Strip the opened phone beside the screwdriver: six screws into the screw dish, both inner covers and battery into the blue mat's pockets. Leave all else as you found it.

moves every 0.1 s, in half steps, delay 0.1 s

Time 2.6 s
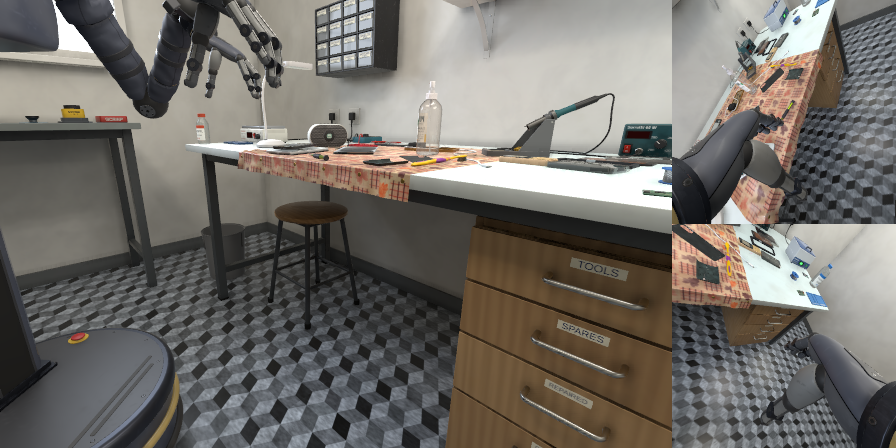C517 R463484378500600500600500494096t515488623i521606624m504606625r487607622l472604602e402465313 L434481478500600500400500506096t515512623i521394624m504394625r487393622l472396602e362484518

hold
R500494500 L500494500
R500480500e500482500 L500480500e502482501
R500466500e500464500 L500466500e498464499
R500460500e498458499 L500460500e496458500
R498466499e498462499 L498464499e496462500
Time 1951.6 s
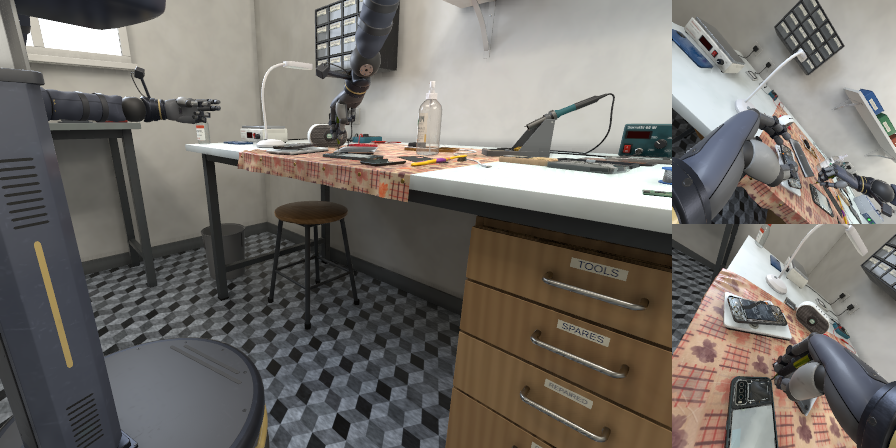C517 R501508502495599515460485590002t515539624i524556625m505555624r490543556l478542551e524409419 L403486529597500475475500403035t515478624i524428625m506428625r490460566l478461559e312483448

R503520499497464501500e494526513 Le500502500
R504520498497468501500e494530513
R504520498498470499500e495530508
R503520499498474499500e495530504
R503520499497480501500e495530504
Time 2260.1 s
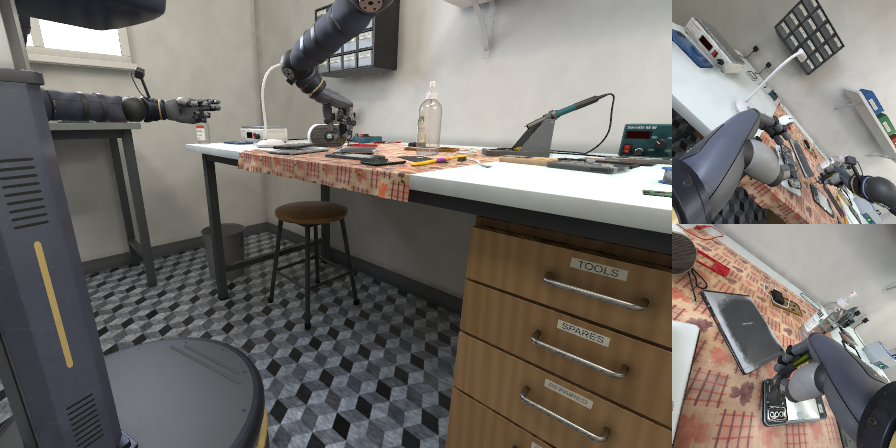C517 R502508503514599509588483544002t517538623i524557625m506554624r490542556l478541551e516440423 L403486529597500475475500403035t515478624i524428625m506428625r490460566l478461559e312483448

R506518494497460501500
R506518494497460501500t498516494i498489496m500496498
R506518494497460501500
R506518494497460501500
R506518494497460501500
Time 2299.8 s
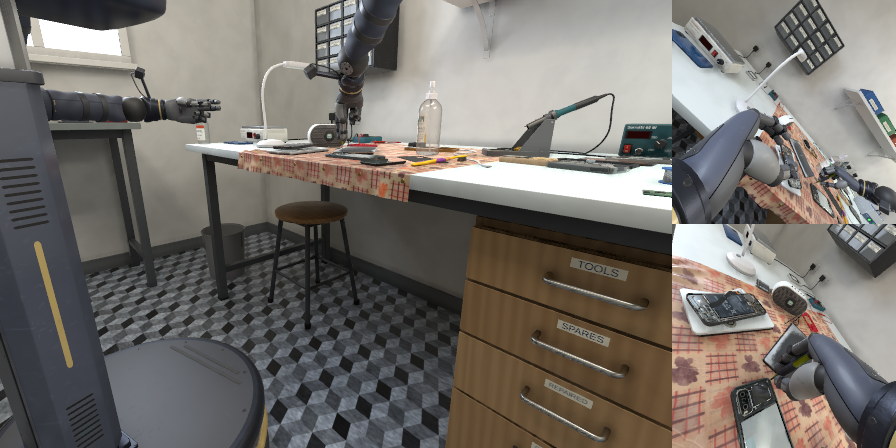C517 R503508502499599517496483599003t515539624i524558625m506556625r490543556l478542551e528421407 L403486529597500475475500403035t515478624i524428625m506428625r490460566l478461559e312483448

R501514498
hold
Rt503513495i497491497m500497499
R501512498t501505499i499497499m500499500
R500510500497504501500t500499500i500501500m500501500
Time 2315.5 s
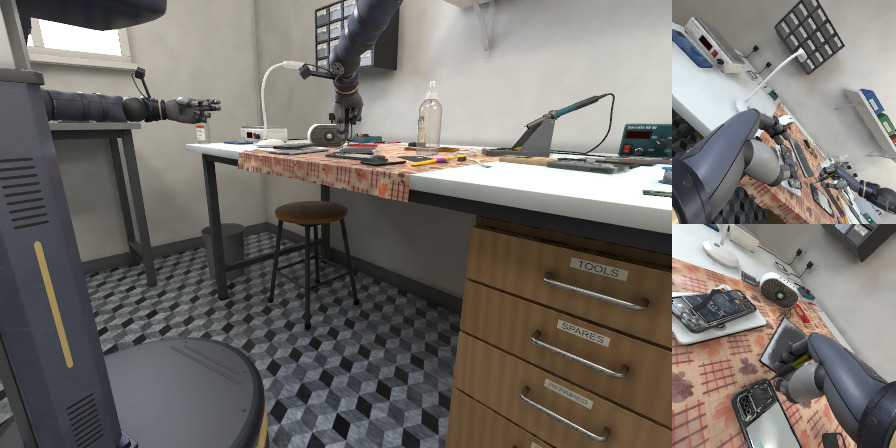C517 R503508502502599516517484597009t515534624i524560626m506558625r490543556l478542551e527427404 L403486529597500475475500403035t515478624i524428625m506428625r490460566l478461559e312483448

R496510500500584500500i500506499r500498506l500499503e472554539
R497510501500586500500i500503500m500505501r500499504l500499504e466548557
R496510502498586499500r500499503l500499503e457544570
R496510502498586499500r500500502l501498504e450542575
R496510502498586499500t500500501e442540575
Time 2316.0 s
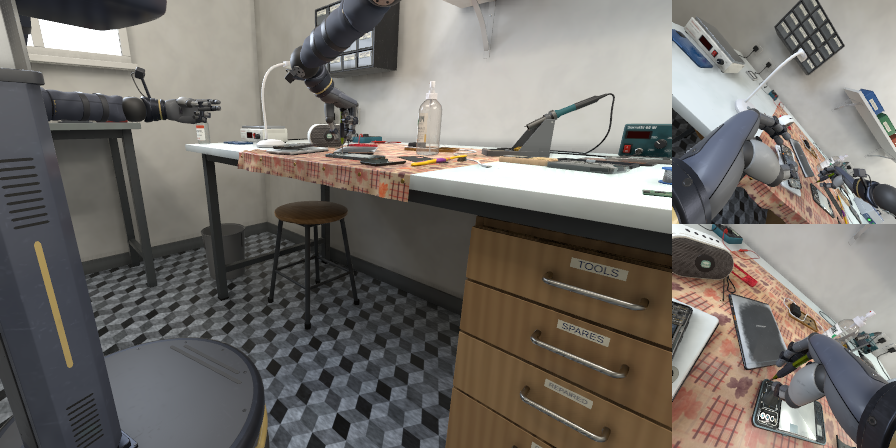C517 R503508503512599511581484557023t515528624i524566626m506566626r490541561l478540555e520440416 L403486529597500475475500403035t515478624i524428625m506428625r490460566l478461559e312483448

R496510502497582501500r500500502l501499503e437536571
R496510502497568501500r500500502e443528559
R497510501498552499500r500500502l500500502e456520543
R498510499498530499500r500500502
hold
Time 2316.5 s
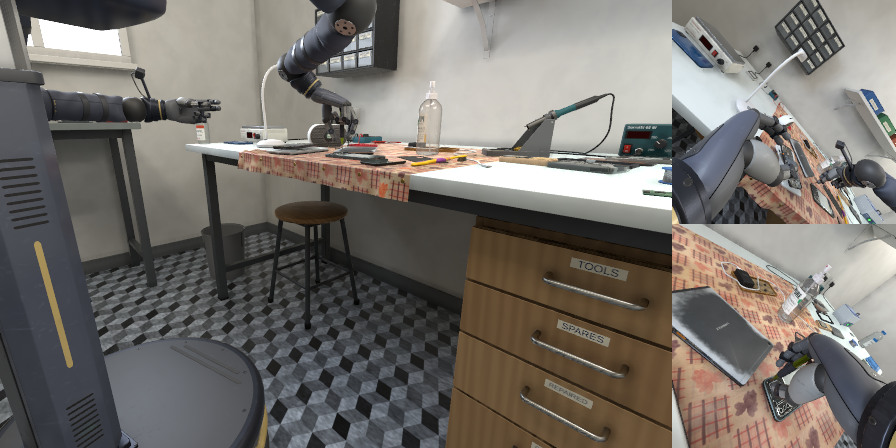C517 R502508503516599501599484499022t515528625i524566626m506566626r490541565l479539559e506447432 L403486529597500475475500403035t515478624i524428625m506428625r490460566l478461559e312483448

hold
R501510498499500502500
hold
hold
Rt500506500i500494500m500494500
hold
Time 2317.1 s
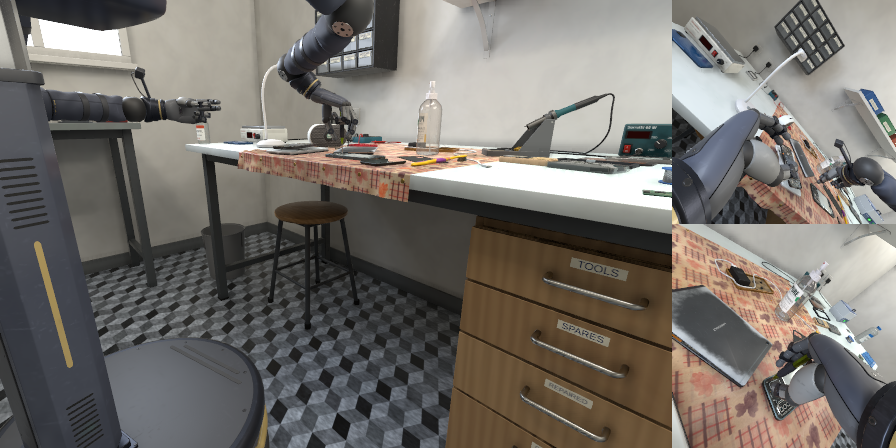C517 R502508503516599501599484497022t515528625i524566626m506565626r490541566l478539560e505448433 L403486529597500475475500403035t515478624i524428625m506428625r490460566l478461559e312483448

Rt500506500i500494500m500494500
Rt500506500i500494500m500494500
Rt500504499i499497499m500497499
Rt501510497i499494498m500495498r500500498l501501498
Rt501516494i498492497m499493496r500500497
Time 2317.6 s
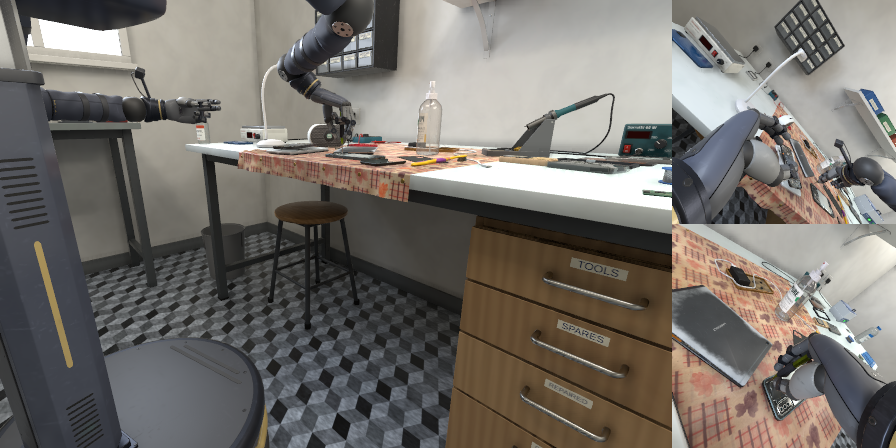C517 R502508503516599501599484497007t515536625i524558626m506557626r490541565l478539560e505448433 L403486529597500475475500403035t515478624i524428625m506428625r490460566l478461559e312483448

R501512498t502518493i498490497m499492496l501500497
R501514498499498502500i498490496r500500497l501500497
R502514497499492502500t502519493i498489496m500493497r500500497
R500514496500486500500t502518493m500494497l500500498
R500514496500482500500r500500497l500500498
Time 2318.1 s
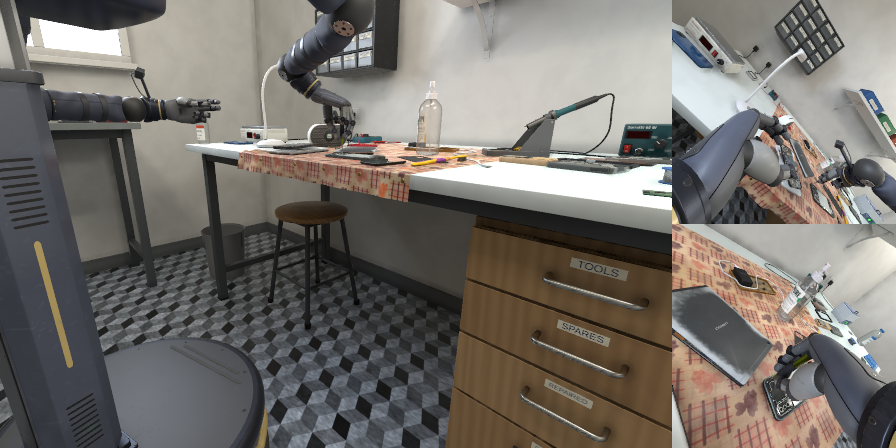C517 R502508503516599502599484501003t515538624i524557625m506554624r490541561l479539555e505448432 L403486529597500475475500403035t515478624i524428625m506428625r490460566l478461559e312483448

R502514497499480502500t502516494i498490497m500495498l500500498
R502514497497476501500t502515494m500496498r500501497l500501498
R503514495497470501500t502514495i498491497l500501498
R503514495499466502500t501513496i498492497m500497499r500501498
R503514495499464502500t501512496i498493497m500498499r500501498l500501499e527486470
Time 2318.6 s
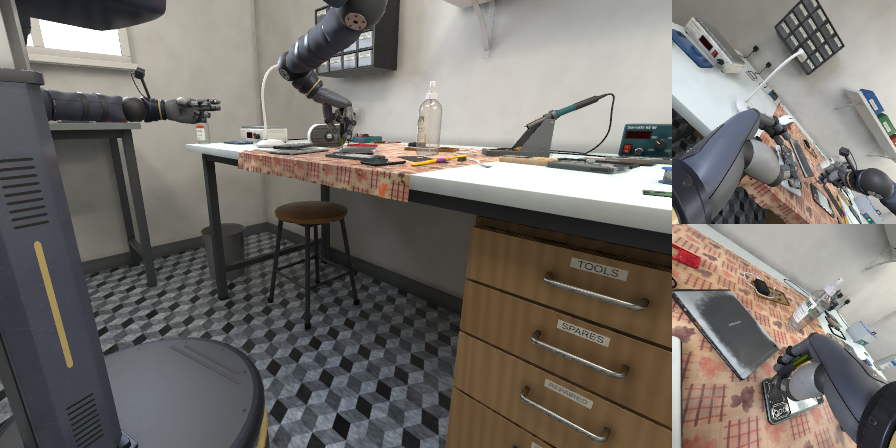C517 R502508503516599505596483524003t515538624i525557626m506554624r490541557l479540552e510446427 L403486529597500475475500403035t515478624i524428625m506428625r490460566l478461559e312483448

R503514495497462501500t501511496l500501499e527482470
R502514497497460501500t501510497i498494498m500499500r499501499
R503514495499460502500t501509497
R503514495499460502500t502510497
R503514495497460501500m500498499r500501500
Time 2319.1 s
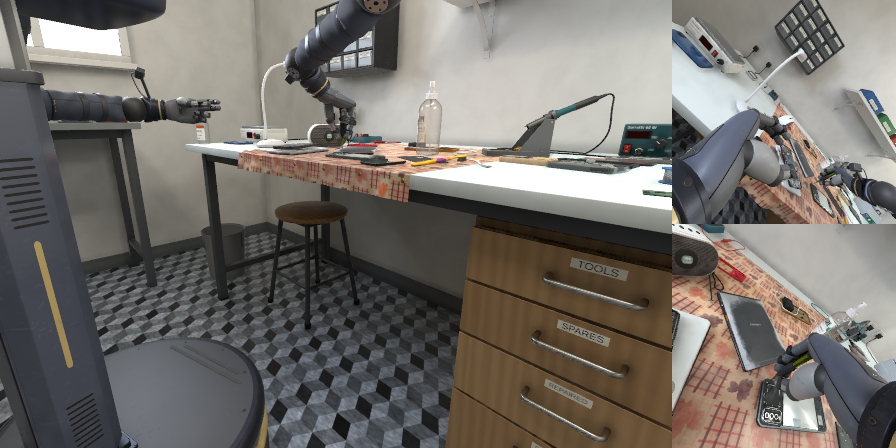C517 R503508503513599511581483556004t515537624i524557626m506555625r490542556l478541551e518442419 L403486529597500475475500403035t515478624i524428625m506428625r490460566l478461559e312483448

R503514495497460501500
R503514495499460502500t501508497m500499499e521480468
R503514495499458502500i498494498m500499500
R503514495497458501500
R503514495497460501500t501510497i498493497m500498499
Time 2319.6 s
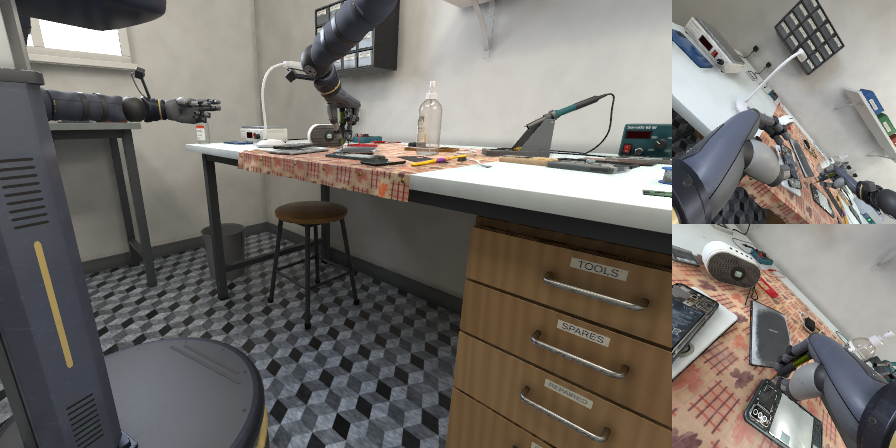C517 R503508502508599514553483583004t515538624i524558626m506555625r490543556l478541551e523436410 L403486529597500475475500403035t515478624i524428625m506428625r490460566l478461559e312483448

R505514496499460502500t501512496i498491497m500497499
R505514496499462502500
R505514496497464501500t502514495i498490496m500496498e508478491
R504514498498466499500t502513495e507474497
R502514497498468499500t502512496i498491497m500497499
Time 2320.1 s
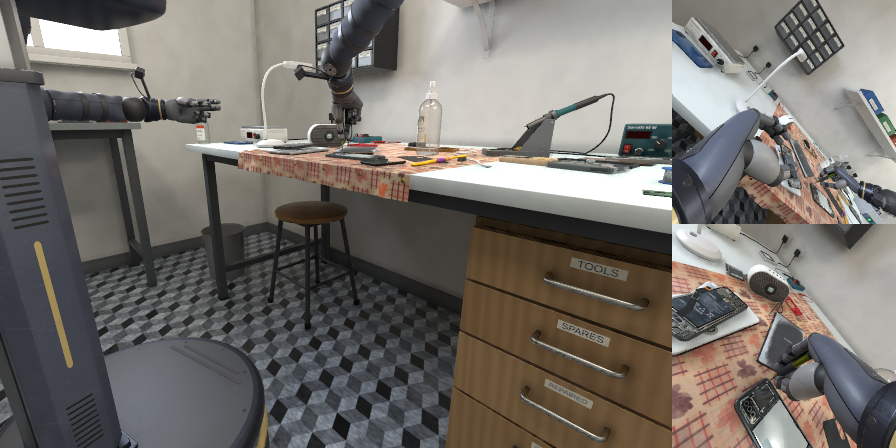C517 R503508502503599516521483596003t515538624i524557626m506555625r490543556l478541551e527431404 L403486529597500475475500403035t515478624i524428625m506428625r490460566l478461559e312483448

R503514495497472501500i498491497
R505514496499478502500t502514495i498490496
R504514498499482502500
R502514497497484501500t502512496i498491497
R502514497497490501500
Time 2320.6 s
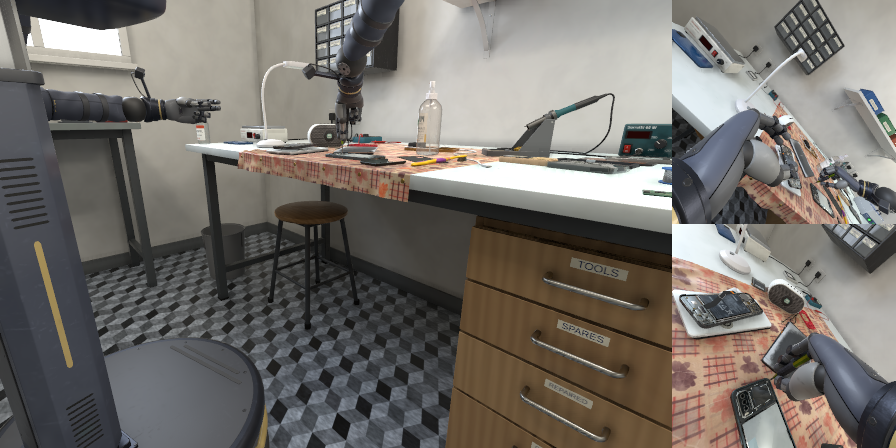C517 R503508502499599517499483599003t515538624i524557625m506555625r490543556l478541551e528424405 L403486529597500475475500403035t515478624i524428625m506428625r490460566l478461559e312483448

hold
Rt502511497m500498499
Rt502510497
R501514498i498492497
Rt501508497i498493497m500499499
Rt501507498m500499500
Rt501504499i499497499
R501510498t500501500i500500501m500499500
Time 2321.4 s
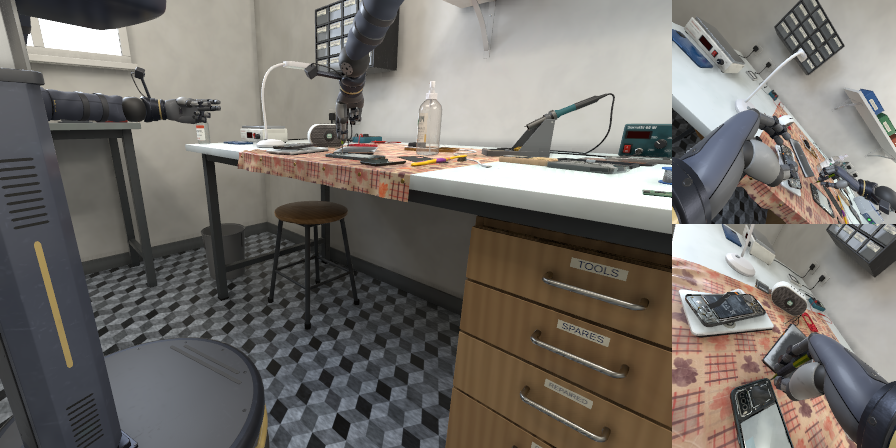C517 R503508502498599517496483598004t515538624i524558625m506555625r490543556l478541551e528422406 L403486529597500475475500403035t515478624i524428625m506428625r490460566l478461559e312483448

R499510497498510499500t500499500i500501500m500501500
R498510499498528499500t500498500i500502500m500503500
R497510498497550501500t500496500i500504500m500505500
R497510498497570501500t500492500i500508500m500509500r500499502l500499501e485556509
R496510500500582500500i500506499m500509500r500500504l500499504e478552531
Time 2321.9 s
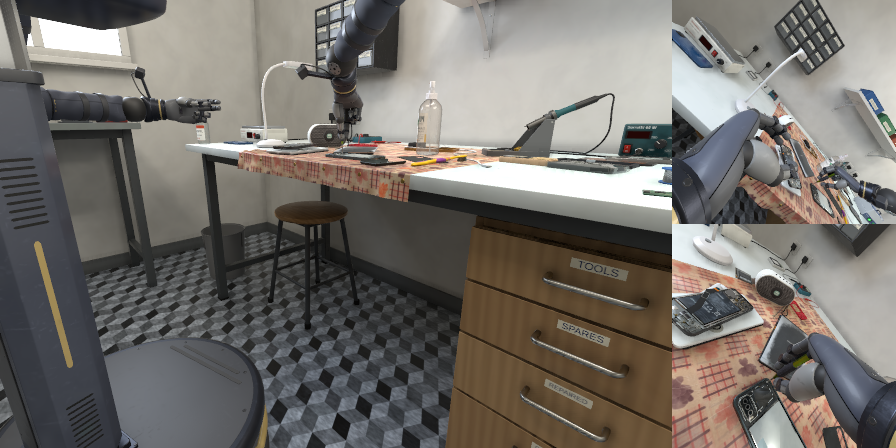C517 R503508502503599516523484596011t515534624i524562626m506559625r490543556l478541551e527429404 L403486529597500475475500403035t515478624i524428625m506428625r490460566l478461559e312483448

R494510501500586500500i500503499m500505500r500499504l500499503e469552549
R496510502498586499500r500498506l501499506e462546563
R496510502498586499500r500498505l501499504e453542572
R496510502498586499500r500499504l501499504e445542574
R496510502498584499500r500500502e440538575
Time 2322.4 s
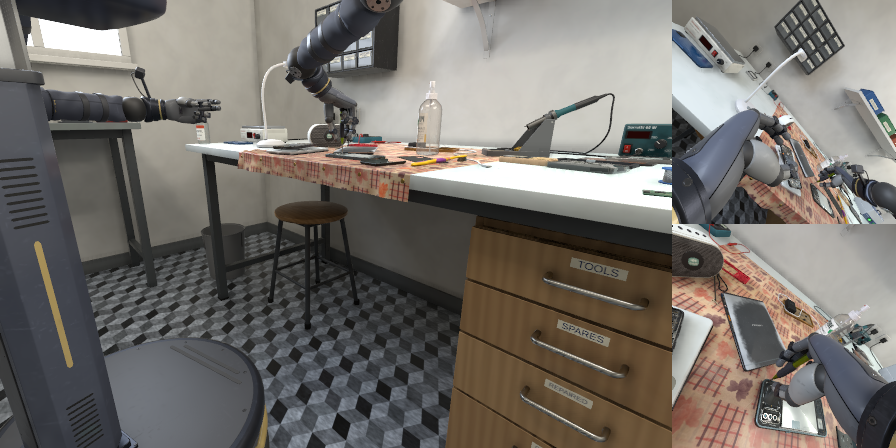C517 R503508503513599510585484550023t515528624i524566625m506566625r490540564l478539558e518441417 L403486529597500475475500403035t515478624i524428625m506428625r490460566l478461559e312483448

R496510502497576501500r500500502e442530565
R497510501497562501500
R498510499497540501500
R500510500498518499500
hold
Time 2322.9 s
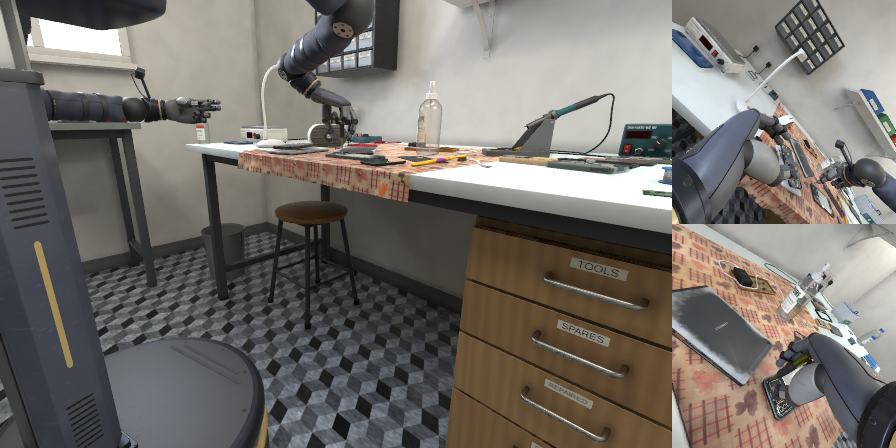C517 R502508503516599501599484498023t515528624i524566625m506566625r490540566l479539559e505448432 L403486529597500475475500403035t515478624i524428625m506428625r490460566l478461559e312483448

R499510497499500502500
hold
hold
R500510500
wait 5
Rt500505500i500496500m500496500
Ri500495500m500495500
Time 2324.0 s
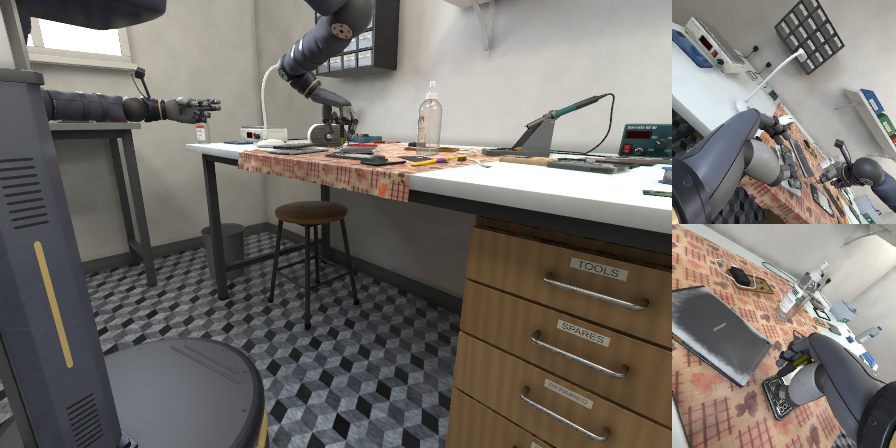C517 R502508503516599501599484498023t515528624i524566625m506566625r490540566l479539559e505448433 L403486529597500475475500403035t515478624i524428625m506428625r490460566l478461559e312483448

Rt500505500m500495500
Rt500505500i500495500m500495500
Rt500505500i500495500m500495500
Ri500495500m500496500
Rt501504498i499498499m500498499
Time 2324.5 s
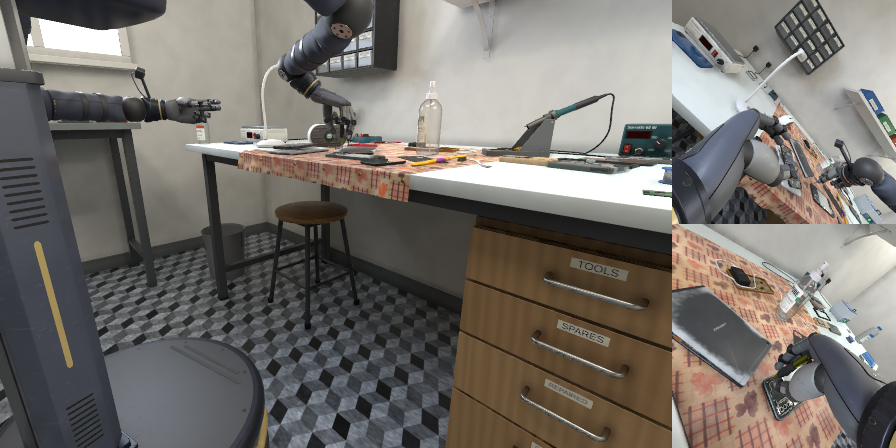C517 R502508503516599501599484498008t515535625i524559626m506558625r490540566l479539559e505448433 L403486529597500475475500403035t515478624i524428625m506428625r490460566l478461559e312483448

Rt501511496i498495498m500496498r500500498l500501498
Rt502518493i498492497m500493496r500500497l501500497
R500512500t502518493i498491496m500493496l501500497
R501514498t502518493i498490496m500493496r500500497l501501498
R502514497499496502500r500500497l501500498
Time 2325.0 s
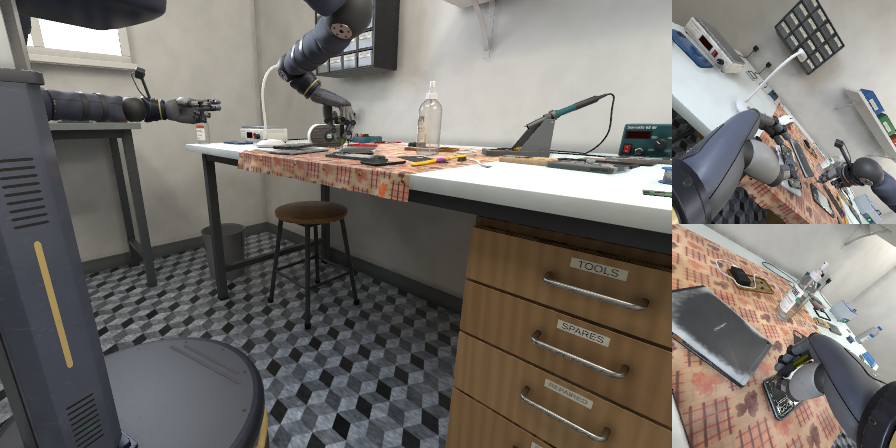C517 R502508503516599501599484498004t515538624i524558625m506556624r490540563l479539557e504449433 L403486529597500475475500403035t515478624i524428625m506428625r490460566l478461559e312483448

R502514497499490502500m499493497l500500498
R500514496500484500500r500500497l500500498
R500514496498480499500
R502514497497476501500m500494497r500501497l500501498
R503514495499474502500
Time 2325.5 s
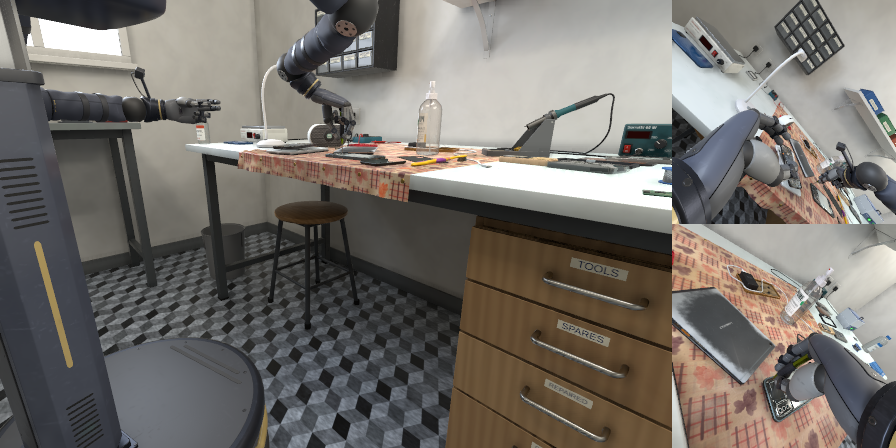C517 R502508503517599503598483508003t515538624i523558625m506554624r490540559l479540554e507448430 L403486529597500475475500403035t515478624i524428625m506428625r490460566l478461559e312483448

R503514495499470502500e526488474
R503514495497466501500m500495498r500501498l500501499
R503514495497462501500
R503514495499460502500
R503514495499460502500r499501499l500501499
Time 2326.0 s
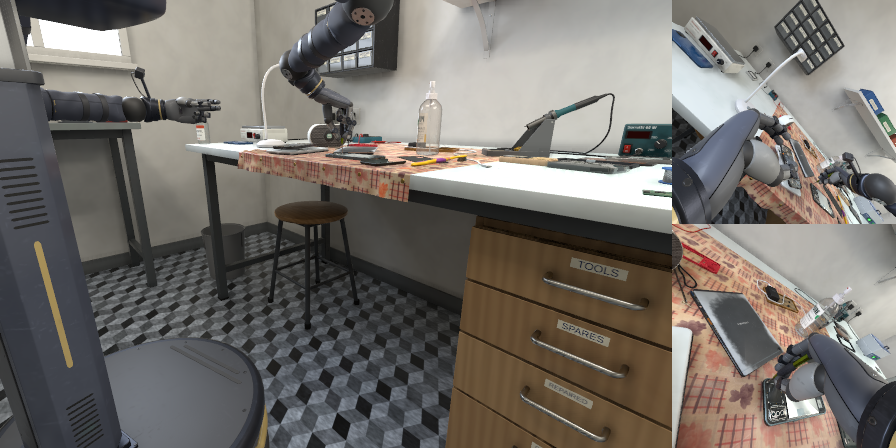C517 R502508503515599507591483537003t515538624i523558625m506554624r490542556l478541552e514445423 L403486529597500475475500403035t515478624i524428625m506428625r490460566l478461559e312483448

R503514495497460501500
R503514495497460501500e523480467
R503514495497460501500
R505514496499460502500
R505514496499460502500
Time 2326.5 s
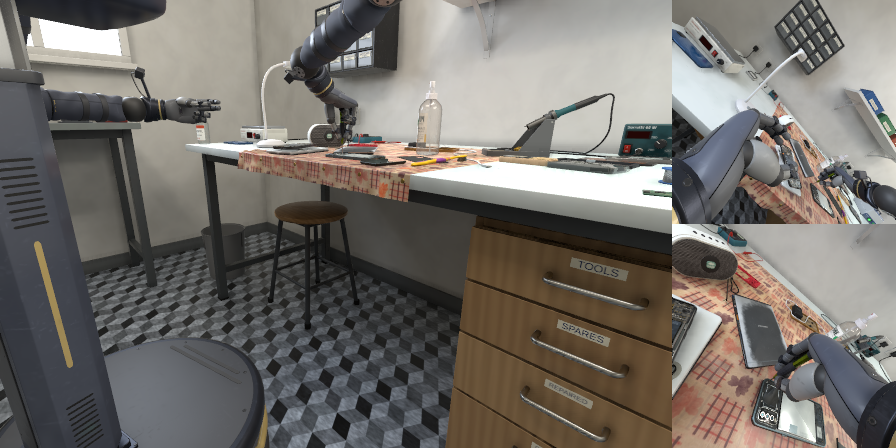C517 R502508502511599512571483568003t515538624i523558625m506554624r490542556l478542551e520440414 L403486529597500475475500403035t515478624i524428625m506428625r490460566l478461559e312483448

R505514496497460501500
R505514496498460499500
R505514496500460500500e513480475
R505514496499460502500
R505514496497460501500
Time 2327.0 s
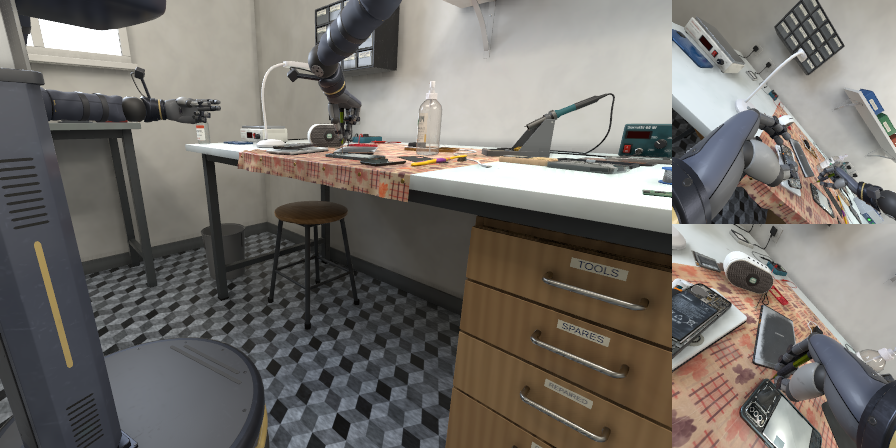C517 R503508502506599516541483590003t515538624i523558625m506554624r490542556l478542551e525435406 L403486529597500475475500403035t515478624i524428625m506428625r490460566l478461559e312483448

R504514498497464501500
R504514498497468501500
R504514498497470501500
R504514498500474500500
R504514498500480500500
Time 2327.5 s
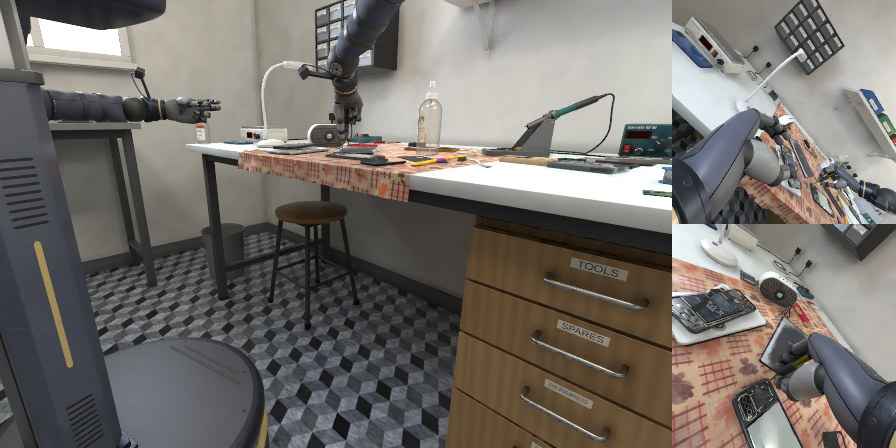C517 R503508502501599516509484598003t515538623i523558625m506554624r490542556l478542551e527428404 L403486529597500475475500403035t515478624i524428625m506428625r490460566l478461559e312483448

R504514498497484501500
R504514498497488501500t501517494r500501500
hold
R501514498498498499500
hold
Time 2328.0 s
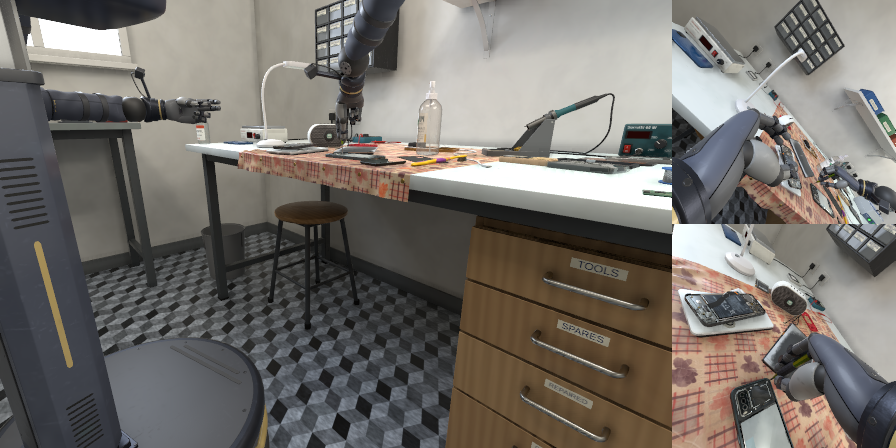C517 R503508502498599517496483599003t515538624i523558625m506554624r490543556l478542551e528423405 L403486529597500475475500403035t515478624i524428625m506428625r490460566l478461559e312483448

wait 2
R503512499t500509497i499495498m500498499
R501510498497502501500t500501500i500500501m500499500
R500510500497518501500t500499500i500501500m500501500
R498510499500540500500t500497500i500502500m500503500e494548487
R497510498500562500500t500497499i500504499m500504499
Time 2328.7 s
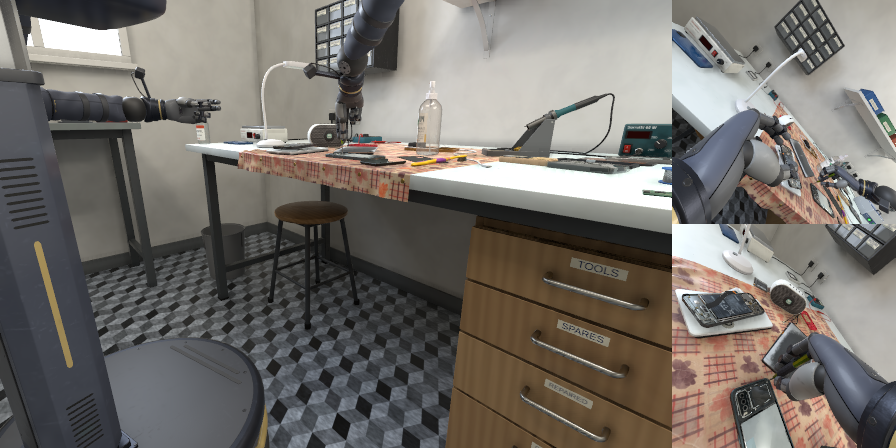C517 R503508503499599516501484599005t515537624i524559626m506555625r490543556l478542551e527425405 L403486529597500475475500403035t515478624i524428625m506428625r490460566l478461559e312483448

R496510500500578500500t500492500i500508500m500509500r500499502l500499501
R496510500500584500500m500508501r501496504l501498505e471556541
R497510501498586499500i500502500r500499505l500499503e467544559
R496510502497586501500i500499500r500499503l501498505e457544570
R496510502497586501500r500501505l500500503e448542574
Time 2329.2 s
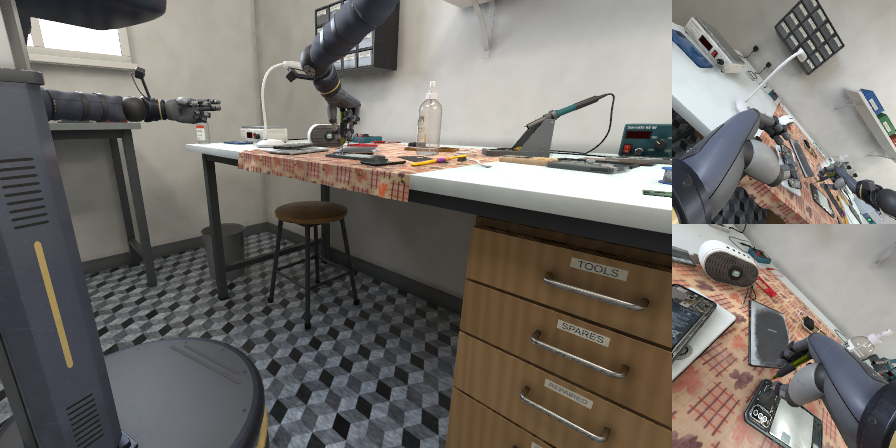C517 R503508503510599513565484574022t514529624i524567625m506565625r490540559l478541554e522439411 L403486529597500475475500403035t515478624i524428625m506428625r490460566l478461559e312483448

R496510502498586499500e441538576
R496510502498582499500l500500502e438536570
R496510502498568499500r500500502e443528559
R496510502497552501500
R500510500497530501500r500499501l501500501
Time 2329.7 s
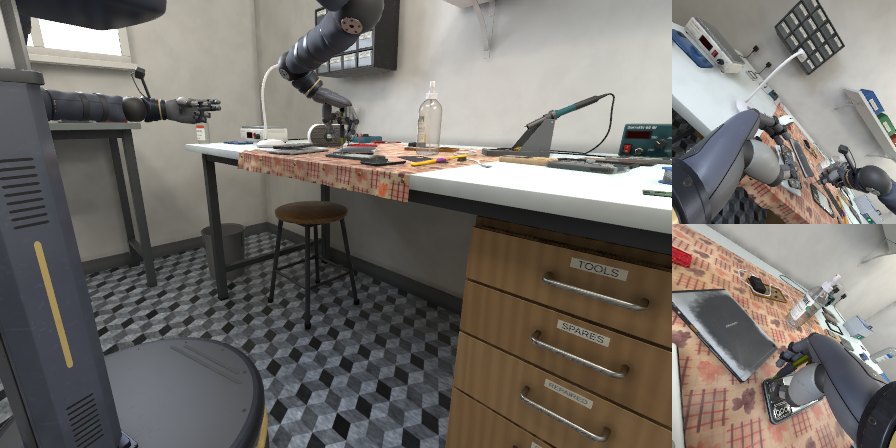C517 R502508503516599503598484510022t514528624i524565625m506565625r490541565l478540558e507448429 L403486529597500475475500403035t515478624i524428625m506428625r490460566l478461559e312483448

Rr500499501
hold
Rl500499501
R498510499
hold
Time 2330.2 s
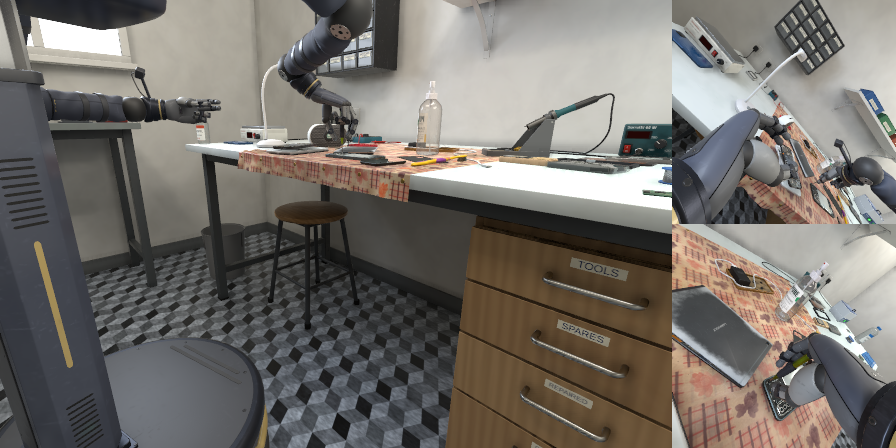C517 R502508503516599501599484497022t514528624i524565625m506565625r490540566l479540559e504449433 L403486529597500475475500403035t515478624i524428625m506428625r490460566l478461559e312483448

hold
hold
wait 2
Rt501504500i500496500m500496500
Rt501505500i500495500m500495500
Ri500495500m500495500
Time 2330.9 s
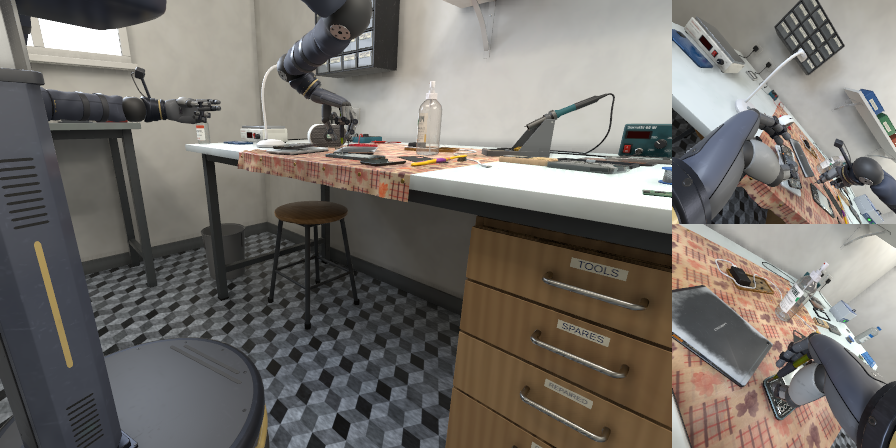C517 R502508503516599500599484497021t515529624i524565625m506565625r490540566l479539560e504449433 L403486529597500475475500403035t515478624i524428625m506428625r490460566l478461559e312483448

Rt500504500i500495500m500495500
Rt500504500i500495500m500495500
hold
Ri500498500m500499500
Rt500504499i499497499m500498499r500500499l500500499
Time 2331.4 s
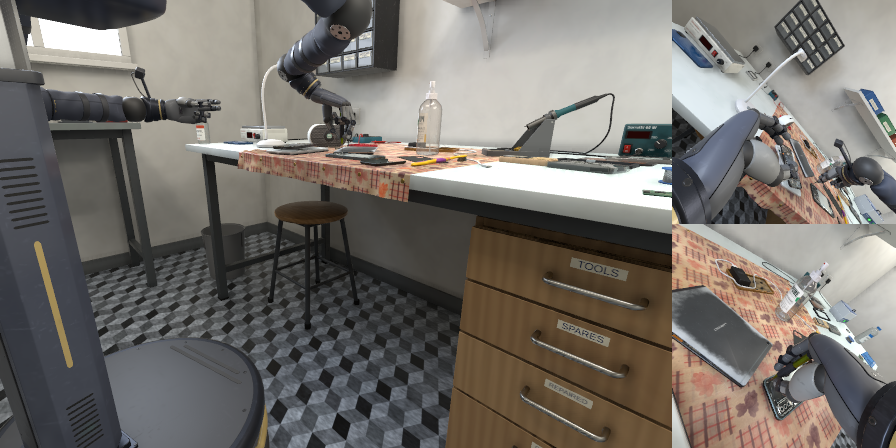C517 R502508503516599500599484497007t515535624i524558626m506557626r490540566l479539560e504449433 L403486529597500475475500403035t515478624i524428625m506428625r490460566l478461559e312483448

Rt501510496i498494497m500495497r500500497l501500497
Rt501515494i498491496m500492496
Rr500500497l501501497
R499510497500496500500t501514495i498491497r500500497l501500497
R502510497500490500500i498491497r500500497l500500498
R502510497499486502500r500500497l500500498
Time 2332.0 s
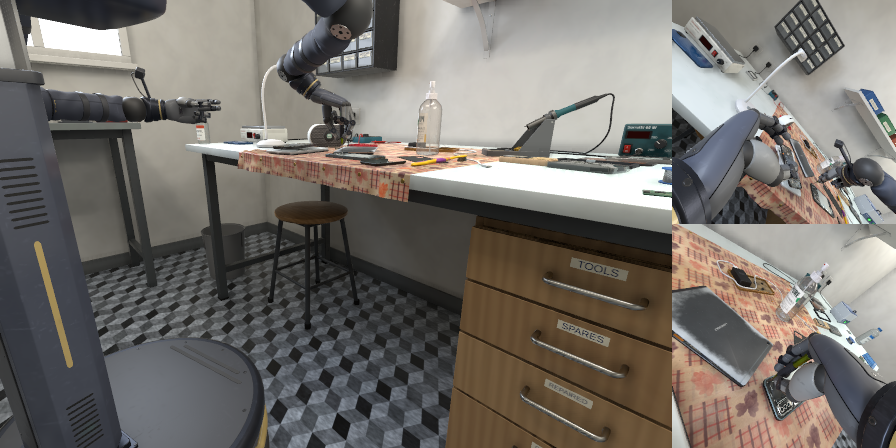C517 R502508503517599501599483500004t515537623i524557625m506555625r491540562l479539555e504449432 L403486529597500475475500403035t515478624i524428625m506428625r490460566l478461559e312483448

R502510497499484502500r500500497l500500498
R500510496499478502500
R500510496499476502500r500501498l500501498
R500510496499474502500
R500510496497474501500
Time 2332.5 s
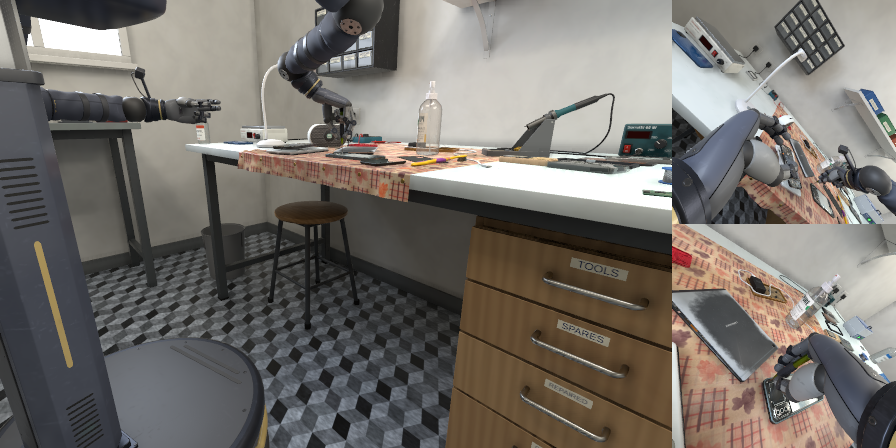C517 R502508503516599504597484518004t515537623i524557625m506555624r491540558l479540552e509448428 L403486529597500475475500403035t515478624i524428625m506428625r490460566l478461559e312483448

R502510497497474501500r499501499l500501499e520488480
R502510497500474500500e521488478
R500510496500474500500e520492477
R502510497499474502500r500501499l500501499e518492476
R502510497497474501500
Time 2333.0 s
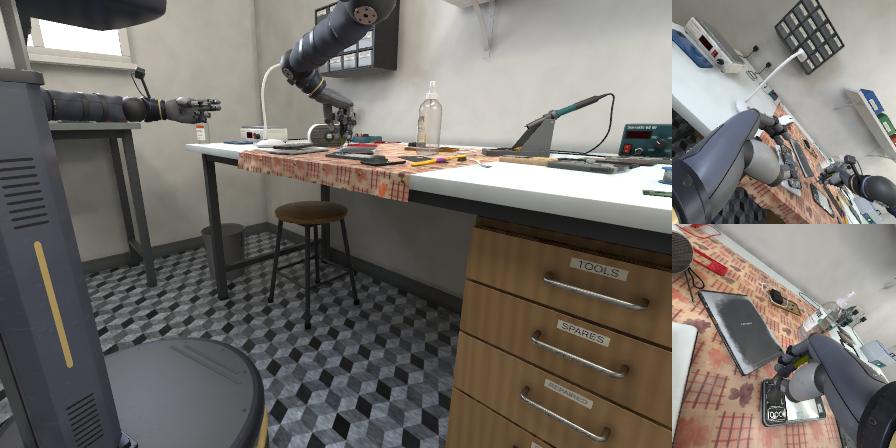C517 R502508503515599508590483541004t515537623i524557625m506555624r490541557l478541551e514445422 L403486529597500475475500403035t515478624i524428625m506428625r490460566l478461559e312483448

R502510497497474501500
R503510495499474502500
R503510495499474502500
R502510497499474502500
R502508497498474499500
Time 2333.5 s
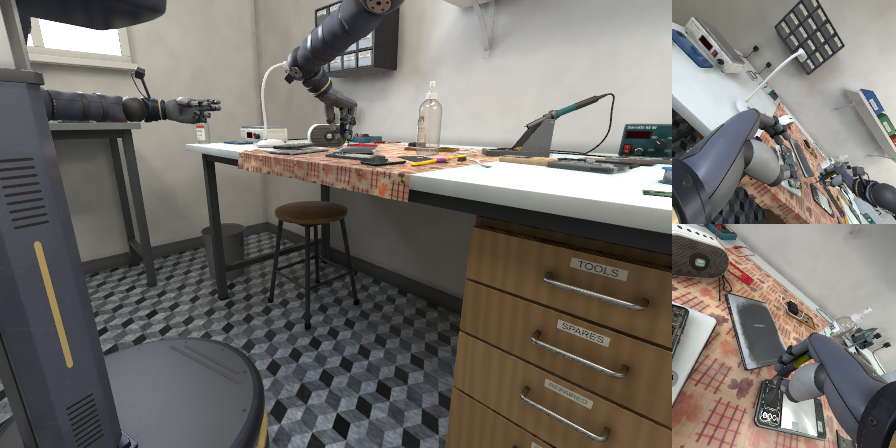C517 R503508503512599511577484562004t515537623i524557625m506555624r490542556l478542551e518442416 L403486529597500475475500403035t515478624i524428625m506428625r490460566l478461559e312483448

R502508497498474499500
R502506497499474502500e515482481
R502506497499474502500
R503504499500474500500
R503504499500474500500
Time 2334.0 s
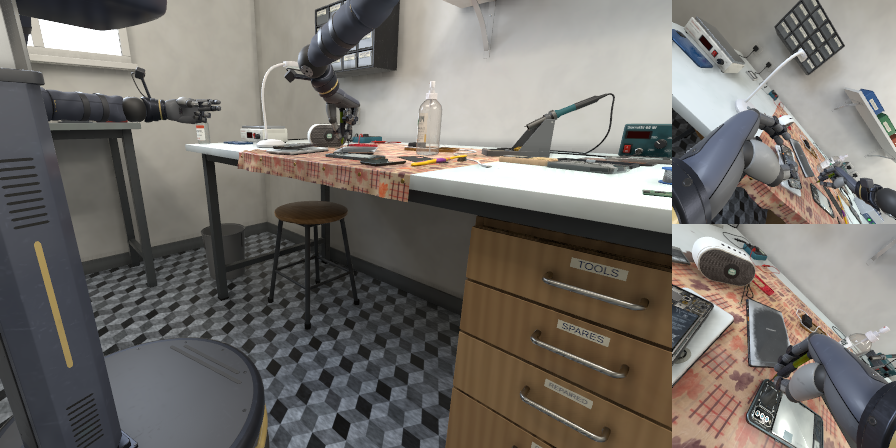C517 R503508503509599514560484578004t515537623i524557625m506555624r490542556l478542551e522438410 L403486529597500475475500403035t515478624i524428625m506428625r490460566l478461559e312483448

R501502498498474499500
R501502498498474499500
R503500499499474502500
R503500499499478502500
R503498499500482500500t501512496i499492497m499496498r500501499
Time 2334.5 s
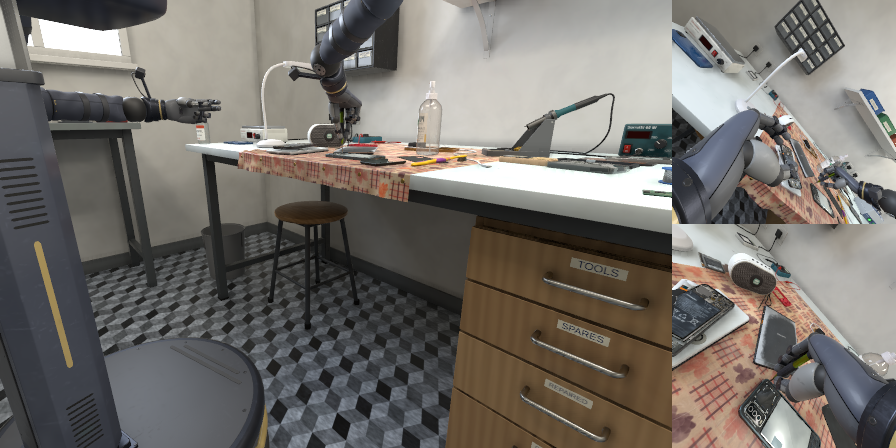C517 R503508502506599515539484591004t515537624i524557625m506555624r490542556l478542551e525435406 L403486529597500475475500403035t515478624i524428625m506428625r490460566l478461559e312483448

R500498500502484501500t500510497i499493498m500497499
R500498500502488501500m500497499
hold
Rm500496499
hold
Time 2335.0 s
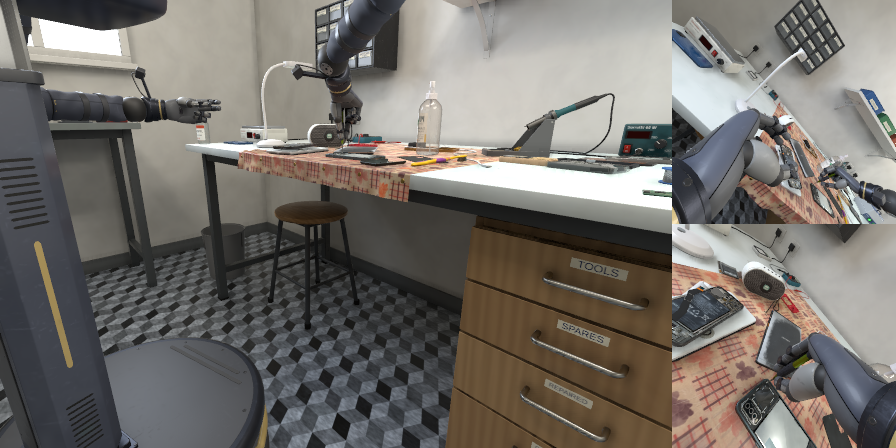C517 R503507502504599516530484594004t515537624i524556626m506555625r490543555l478542550e526433404 L403486529597500475475500403035t515478624i524428625m506428625r490460566l478461559e312483448

hold
hold
Rt502510497
Rt502509497i499494498
Ri499495498
Rm500497498
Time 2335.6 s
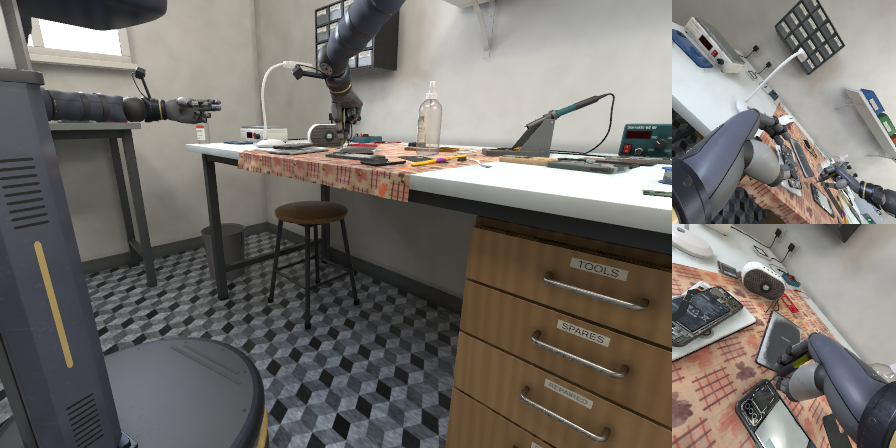C517 R503507502504599516530484594004t515537624i525556626m506555625r490543555l478542550e526433404 L403486529597500475475500403035t515478624i524428625m506428625r490460566l478461559e312483448

Rt501508497
hold
Rt501509497
R500498500t501511496i498494498m499496498
hold
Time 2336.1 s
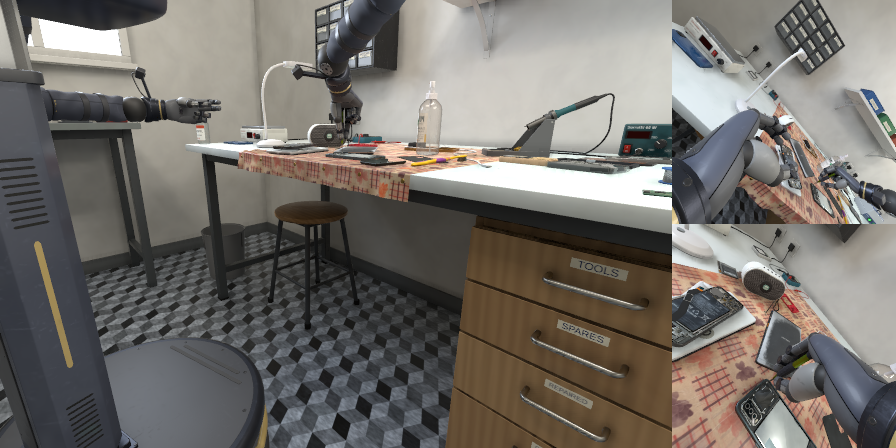C517 R503507502504599516530484594004t515537624i525556625m507555625r490543555l478542550e526433404 L403486529597500475475500403035t515478624i524428625m506428625r490460566l478461559e312483448

hold
R500498500
Ri498493498
R500498500t502511497
R500496500
Rt502512496
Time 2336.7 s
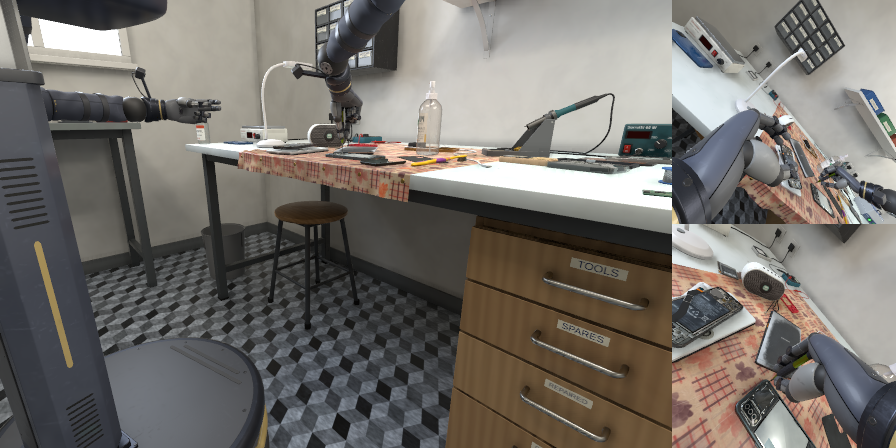C517 R503507503504599516530484594003t515537624i524556626m506555625r490543555l478542550e526433404 L403486529597500475475500403035t515478624i524428625m506428625r490460566l478461559e312483448

R500498500
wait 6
R500502500i498492497
R498506499
R498506499503500499500
hold
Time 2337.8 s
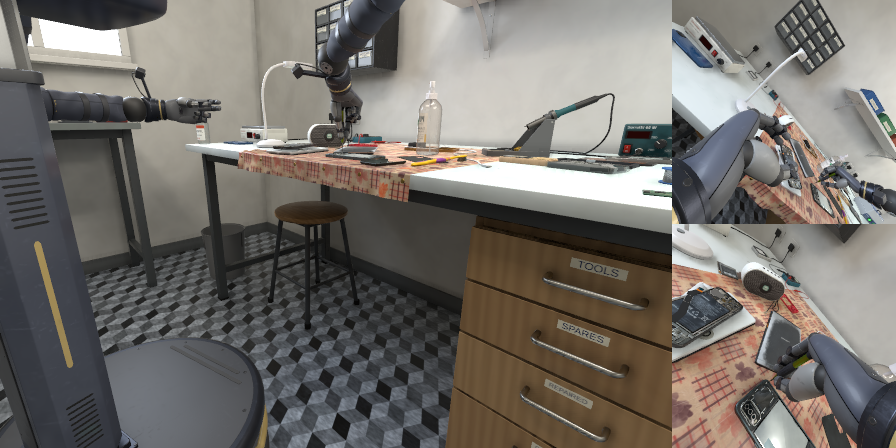C517 R503507502504599516530484594003t515537624i524556626m506555625r490543555l478542550e526433404 L403486529597500475475500403035t515478624i524428625m506428625r490460566l478461559e312483448

R501500498500500500500t501512496i498491497m500495498
hold
R500500500
Ri498492497m500496498
Rt502511497i498493497m500496499
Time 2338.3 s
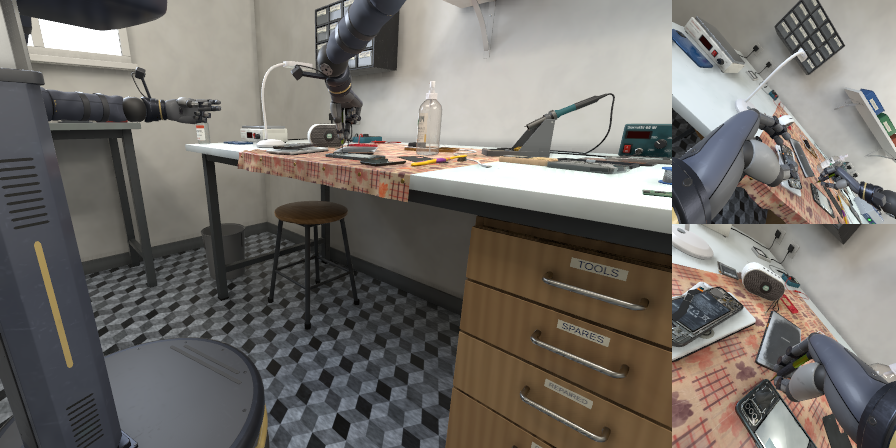C517 R503507502504599517530483594003t515537624i524556626m506555625r490543555l478542550e526434403 L403486529597500475475500403035t515478624i524428625m506428625r490460566l478461559e312483448

Rt502510497m500497499
Rt501509497
Ri499494498
Rt501507498m500498499
Rr499500500
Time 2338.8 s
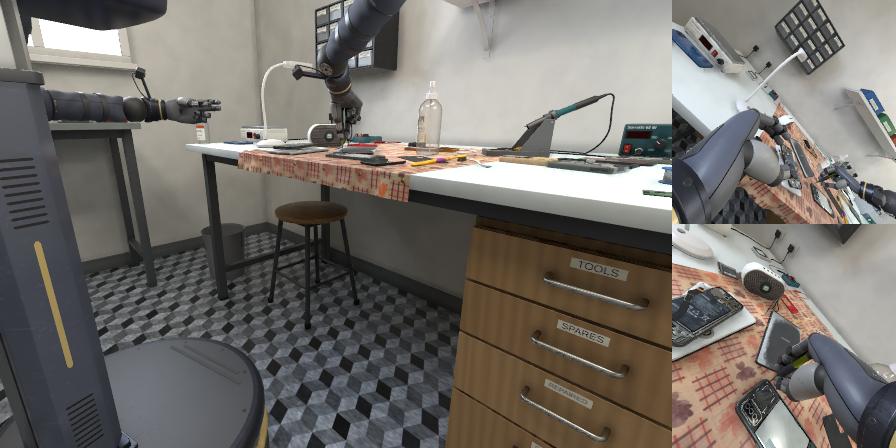C517 R503507502504599517530483594003t515537624i524556626m506555626r490543555l478542550e526434403 L403486529597500475475500403035t515478624i524428625m506428625r490460566l478461559e312483448

Rl500500501
Ri498495498m500496498r500500501
Rt501507498
R499502502t501506498m500497498
Rt501507498
